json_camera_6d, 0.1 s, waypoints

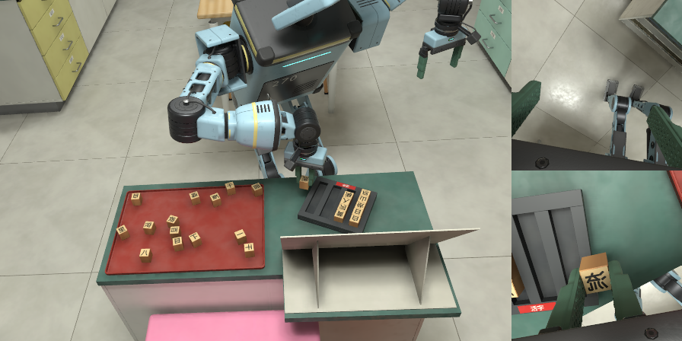R 145 26 1323, 7 70 71, -94 -20 28, 25. L 541 -304 1339, 8 70 71, -91 34 -23, 110. Base. Camera 1056, -8 -70 -71
{"right": {"position": [0.145, 0.026, 1.323], "rotation": [-0.338, 0.688, -0.642, -0.939, -0.198, 0.283], "gripper": 0.025}, "left": {"position": [0.541, -0.304, 1.339], "rotation": [0.398, 0.626, -0.670, -0.914, 0.335, -0.230], "gripper": 0.110}, "base": [0.000, 0.000, 0.000]}

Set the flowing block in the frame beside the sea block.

{"right": {"position": [0.181, 0.024, 1.320], "rotation": [-0.288, 0.700, -0.654, -0.955, -0.156, 0.254], "gripper": 0.000}, "left": {"position": [0.541, -0.304, 1.339], "rotation": [0.398, 0.626, -0.670, -0.914, 0.335, -0.231], "gripper": 0.110}, "base": [0.000, 0.000, 0.000]}
